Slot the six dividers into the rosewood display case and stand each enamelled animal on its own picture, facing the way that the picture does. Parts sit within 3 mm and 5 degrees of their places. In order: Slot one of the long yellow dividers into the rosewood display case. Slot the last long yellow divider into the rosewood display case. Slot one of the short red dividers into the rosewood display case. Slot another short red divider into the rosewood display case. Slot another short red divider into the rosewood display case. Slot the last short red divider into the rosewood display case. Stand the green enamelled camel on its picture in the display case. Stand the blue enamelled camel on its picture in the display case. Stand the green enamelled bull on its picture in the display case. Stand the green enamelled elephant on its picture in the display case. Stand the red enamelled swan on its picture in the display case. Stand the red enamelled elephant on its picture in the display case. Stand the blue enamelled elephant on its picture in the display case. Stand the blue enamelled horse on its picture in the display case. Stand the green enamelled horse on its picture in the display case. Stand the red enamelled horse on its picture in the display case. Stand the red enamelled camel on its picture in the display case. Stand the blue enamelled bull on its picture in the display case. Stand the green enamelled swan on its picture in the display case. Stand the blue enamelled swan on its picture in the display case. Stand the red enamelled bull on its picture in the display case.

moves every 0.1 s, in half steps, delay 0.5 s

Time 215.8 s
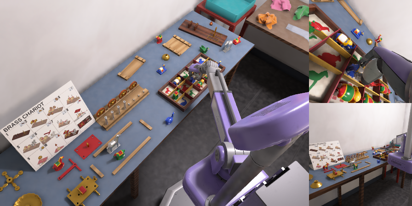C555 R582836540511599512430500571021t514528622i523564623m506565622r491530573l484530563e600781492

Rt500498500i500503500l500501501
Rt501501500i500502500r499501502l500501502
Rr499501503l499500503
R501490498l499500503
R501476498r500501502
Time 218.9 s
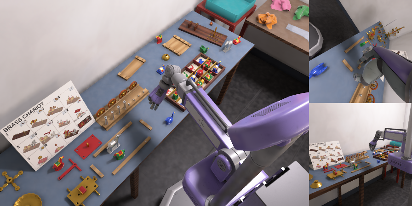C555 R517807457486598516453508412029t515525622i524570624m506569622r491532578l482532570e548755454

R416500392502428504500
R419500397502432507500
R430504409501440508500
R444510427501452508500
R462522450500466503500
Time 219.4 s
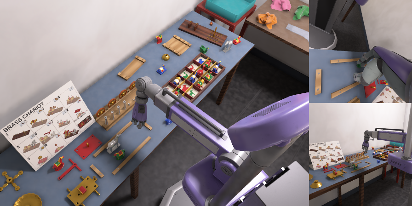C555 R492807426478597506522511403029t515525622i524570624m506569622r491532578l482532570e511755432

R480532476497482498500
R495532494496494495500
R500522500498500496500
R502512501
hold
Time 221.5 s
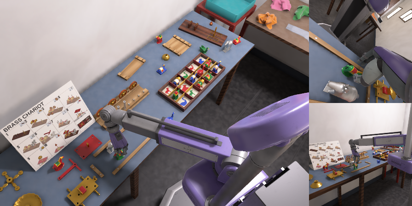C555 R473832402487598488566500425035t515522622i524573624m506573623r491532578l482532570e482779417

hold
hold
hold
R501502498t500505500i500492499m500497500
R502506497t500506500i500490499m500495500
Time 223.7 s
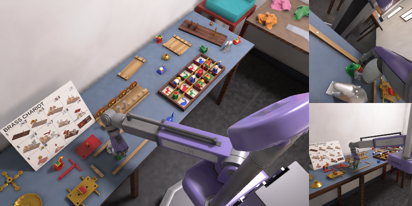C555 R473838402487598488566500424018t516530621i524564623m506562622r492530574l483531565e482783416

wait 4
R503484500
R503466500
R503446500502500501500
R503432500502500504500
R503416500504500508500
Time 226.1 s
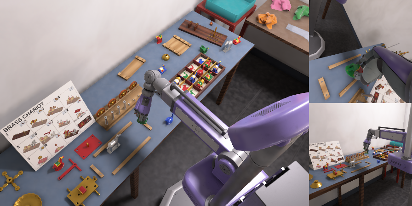C555 R506800442483598505467499406018t516529622i524563623m506562623r492530573l484529564e536751447

R602500604503580500500
R603500603503580500500
R605498601501578498500
R607500601501578498500
R607500598502578497500
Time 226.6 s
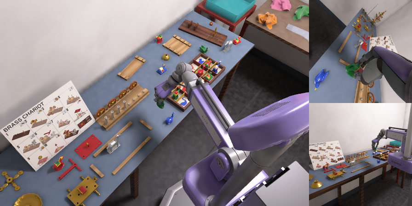C555 R531800469490599514413498450018t516529622i524563623m506562623r492530573l484529564e568751456

R606500595502576497500
R599498585504570498500
R587502574504562498500
R569514555502548497500
R548528535502534497500
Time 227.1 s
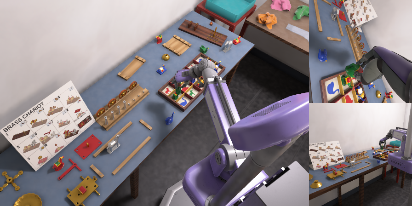C555 R558800495501599516401498516018t516529622i524563623m506562623r492530573l484529564e589751461

R525540516502518497500
R508546506
R502546501
R500542500
R500528500
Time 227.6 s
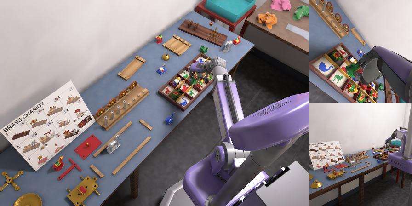C555 R577802510509599514419499559018t516529622i524563623m506562623r492530573l484529564e598752465

R498514499
hold
hold
hold
hold
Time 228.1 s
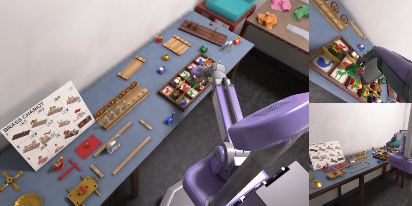C555 R580814512510598514422499563018t516529622i524563623m506562623r492530573l484529564e599762465

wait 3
R498512499
R498526499
R498550499
R501568498
R501574498
R501564498501500498500
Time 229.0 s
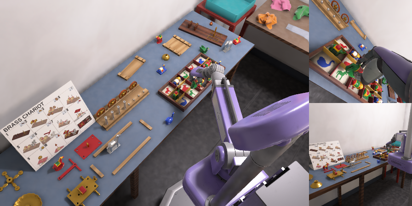C555 R579815512511598514422499563018t516529622i524563623m506562623r492530573l484529564e599763465

R500550500
R498534499
R500518497
R501508498
hold
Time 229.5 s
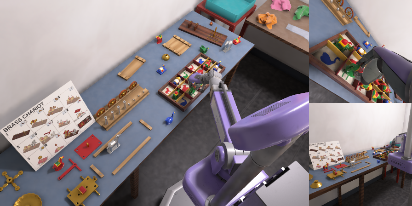C555 R579831512511598515422499563018t516529622i524563623m506562623r492530573l484529564e599776465

hold
Rt501511497i499494499m500494498l500500501
Rt500504499i500498500m500498499r500500499l499500500
Rt500499500i500501500m500501500r501500500l501500500
Rr500500501l501500500
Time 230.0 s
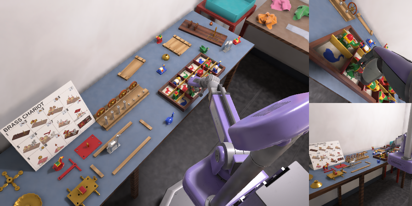C555 R579836512511598515422500563018t516529622i524563623m506562623r492530573l484529564e599780465

Rt500499500i500501500m500501500r499500500
R504500498i500501500m500501500r499500500
Rt500497500i500504500m500503500
Ri500504500m500503500
Rt500498500i500502500
Rt500501500i500501499m500503500r500500501l500501502
Rt500501500r500501503l499502504
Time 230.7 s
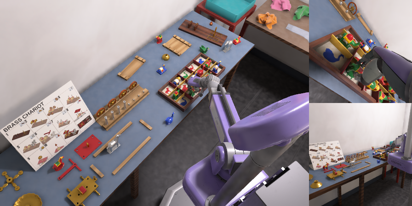C555 R579836512511598515422500563022t516527622i524565623m506564623r491530573l484529564e599780465

R500490500l499501503
R500476500r500501502l500501503
R501458498i499501500l500501502
R501442498r500500501l500501502
R500424500l500501502
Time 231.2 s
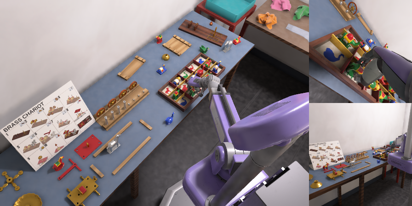C555 R580836511511598515422500563028t516525622i524569623m506568623r491530574l483530564e599780465

R500410500l500501502
R478408499
R440418498l500501502
R400440491
R375470481499502502500
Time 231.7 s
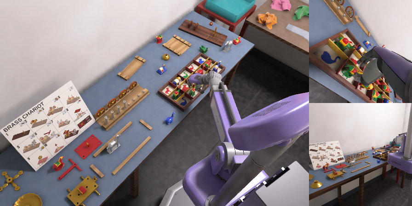C555 R580824511511598515422500563029t516526622i523570623m506569623r491531578l483531569e599771465

R364492473
R359500469
R362500466
R362500461
R365498458502502501500
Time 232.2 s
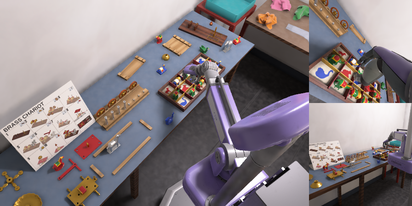C555 R562807510512598514422500563029t516526622i523570623m506569623r491531578l482532570e585757463

R367498455
R366498449
R368500446499500502500
R369500442
R374498438
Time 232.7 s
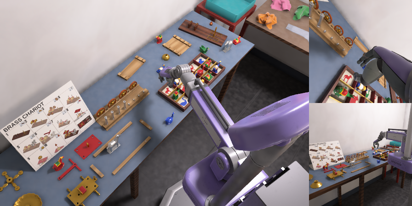C555 R527807501512598514423500564029t516526622i523570623m506569623r491531578l482532570e556757456

R376498432499502502500
R377498428
R381498426
R382498424
R386498422
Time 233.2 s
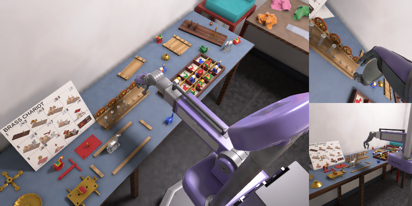C555 R493807487512598514424500565029t516526622i523570623m506569623r491531578l482532570e528757446

R388498416
R392498411499502502500
R392498407
R396498405
R399498401
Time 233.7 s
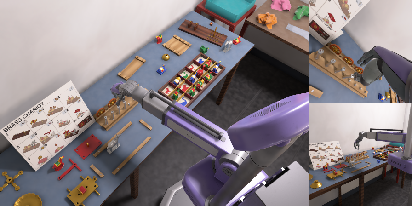C555 R464807470512598514424500565029t516526622i523570623m506569623r491531578l482532570e506757435

R401498398
R405498396
R410496392499502502500
R412496389
R415498386
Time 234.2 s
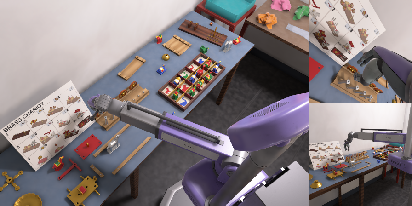C555 R434808444512598513425500566029t516526622i523570623m506569623r491531578l482532570e475757413

R420498385
R424498380
R429498377
R438500385499502502500
R447506400
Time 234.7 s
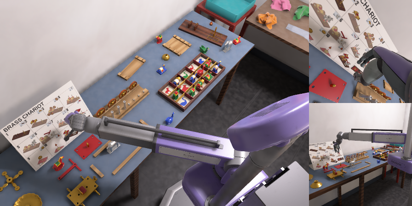C555 R410808416512598513426500567029t516526622i523570623m506569623r491531578l482532570e453757390

R463518428
R482532464
R496532492
R502524501
R503512502
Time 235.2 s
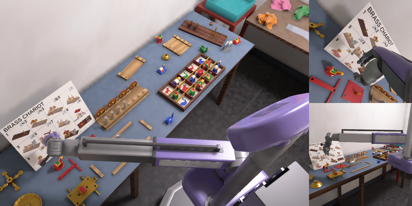C555 R393808387512598513427500568029t516526622i523570623m506569623r491531578l482532570e435758364

hold
R502498501
hold
hold
hold
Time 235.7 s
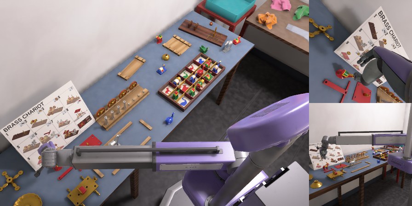C555 R390815382512598513426500568029t516526622i523570623m506569623r491531578l482532570e433763361

hold
hold
R504496501
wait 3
R503510502500496500500t499497500i500502500m500503500
R506524505500492500500t499496500i500503500m500504500
R506544505500492500500
R506556502500494500500
R504562501
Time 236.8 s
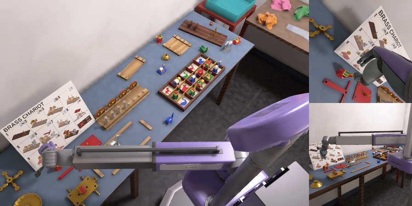C555 R390815382512599513426500568029t516526622i523570623m506569623r491531578l482532570e433763361

R504560501
R502556501
R502548501
R502530501
R503512500
